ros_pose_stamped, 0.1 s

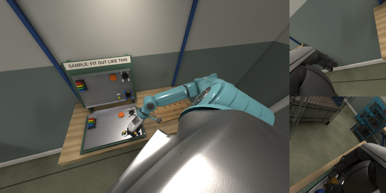R 288 -215 56, 2 1 -100, 26 96 2, 6, tips 13 36 124, 24 58 126, 6 55 124. L 361 302 255, 0 0 -100, -100 0 0, 96, tips 15 12 123, 21 -106 124, 4 -106 125. Base. Head -50 46. Camera 84 -62 633, 45 -53 -72, -76 -65 0
right_pose: {position: {x: 0.2876, y: -0.2155, z: 0.0564}, orientation: {x: 0.133, y: 0.991, z: 0.009, w: 0.009}}
right_gripper: {position: 0.0056}
right_thumb: {thumb_x: 0.0132, thumb_y: 0.0359, thumb_z: 0.1237}
right_index: {index_x: 0.0244, index_y: 0.0576, index_z: 0.1255}
right_middle: {middle_x: 0.0055, middle_y: 0.0555, middle_z: 0.1241}
left_pose: {position: {x: 0.3615, y: 0.3020, z: 0.2550}, orientation: {x: 0.707, y: -0.707, z: 0.000, w: 0.001}}
left_gripper: {position: 0.0960}
left_thumb: {thumb_x: 0.0152, thumb_y: 0.0120, thumb_z: 0.1231}
left_index: {index_x: 0.0212, index_y: -0.1057, index_z: 0.1242}
left_middle: {middle_x: 0.0041, middle_y: -0.1062, middle_z: 0.1253}
base: {forward: 0.0000, left: 0.0000, turn_left: 0.000}
head: {pan: -0.869, tilt: 0.804}

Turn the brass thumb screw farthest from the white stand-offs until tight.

right_pose: {position: {x: 0.2859, y: -0.2132, z: 0.0563}, orientation: {x: 0.320, y: 0.947, z: 0.013, w: 0.004}}
right_gripper: {position: 0.0000}
right_thumb: {thumb_x: 0.0173, thumb_y: 0.0526, thumb_z: 0.1177}
right_index: {index_x: 0.0221, index_y: 0.0481, index_z: 0.1222}
right_middle: {middle_x: 0.0055, middle_y: 0.0506, middle_z: 0.1220}
left_pose: {position: {x: 0.3618, y: 0.3022, z: 0.2546}, orientation: {x: 0.707, y: -0.707, z: -0.001, w: 0.001}}
base: {forward: 0.0002, left: 0.0000, turn_left: 0.000}
